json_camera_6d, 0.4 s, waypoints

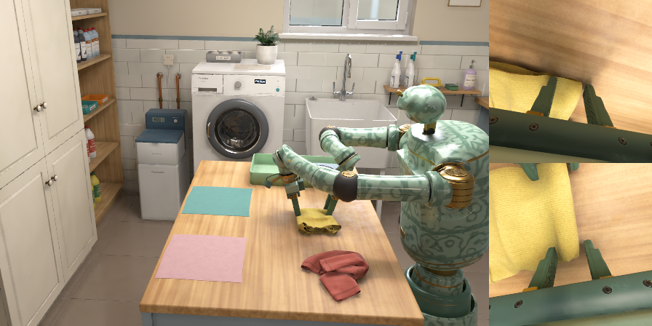R 307 176 1668, -27 91 30, 1 -31 95, 40. L 194 173 1670, 24 92 31, 2 -32 95, 40. Base. Camera 778, 1 -93 -36
{"right": {"position": [0.307, 0.176, 1.668], "rotation": [-0.962, -0.263, -0.077, 0.009, -0.310, 0.951], "gripper": 0.040}, "left": {"position": [0.194, 0.173, 1.670], "rotation": [-0.969, 0.224, 0.101, 0.025, -0.321, 0.947], "gripper": 0.040}, "base": [0.000, 0.000, 0.000]}

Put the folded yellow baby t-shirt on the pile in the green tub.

{"right": {"position": [0.306, 0.179, 1.668], "rotation": [-0.962, -0.261, -0.078, 0.008, -0.313, 0.950], "gripper": 0.040}, "left": {"position": [0.194, 0.176, 1.670], "rotation": [-0.969, 0.224, 0.102, 0.025, -0.324, 0.946], "gripper": 0.040}, "base": [0.000, 0.000, 0.000]}
